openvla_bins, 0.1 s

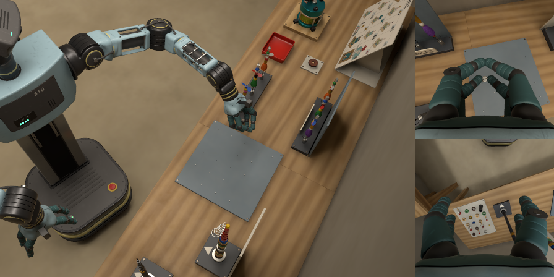R -423 247 1100, -5 46 89, 75 -57 34, 112, tips 19 -66 131, 19 66 131, -19 66 131, -19 -66 131. L 140 -40 1460, 46 76 46, -68 64 -37, 0, tips 19 7 130, 19 -6 130, -19 -11 132, -19 12 132. Base. Camera 2239, 5 -46 -88

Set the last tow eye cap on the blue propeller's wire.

128 128 128 128 128 128 255 128 128 128 128 128 128 128 128 128 128 128 128 128 110 130 128 126 126 0 128 128 128 128 128 128 128 128 128 128 128 128 128 128 128
